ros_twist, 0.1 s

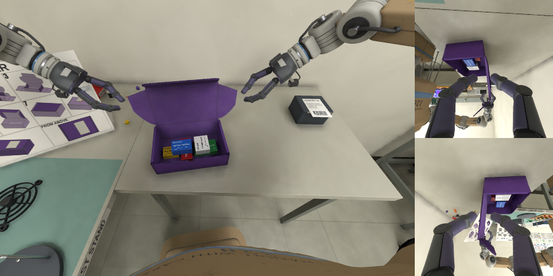R 502 -200 985, 8 70 -71, -99 11 0, 25, tips 0 -22 145, 0 20 146. L 522 206 984, -7 -71 -71, 100 -9 -1, 23, tips 0 20 146, 0 -20 146. Base. Head -9 50. Camera 107 -12 1273, 63 -10 -77, -15 -99 0

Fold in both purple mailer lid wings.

right_twist: {linear: {x: 0.026, y: 0.130, z: -0.023}, angular: {x: 0.04, y: 0.02, z: -0.09}}
right_gripper: {position: 0.016}
right_thumb: {thumb_x: 0.000, thumb_y: 0.012, thumb_z: -0.002}
right_index: {index_x: 0.000, index_y: -0.015, index_z: -0.005}
left_twist: {linear: {x: 0.012, y: -0.136, z: -0.021}, angular: {x: 0.00, y: -0.03, z: -0.12}}
left_gripper: {position: 0.024}
left_thumb: {thumb_x: 0.000, thumb_y: 0.000, thumb_z: 0.000}
left_index: {index_x: 0.000, index_y: 0.000, index_z: 0.000}
cmd_vel: {linear: {x: 0.000, y: 0.000}, angular: {z: 0.00}}
head: {pan: 0.00, tilt: 0.00}
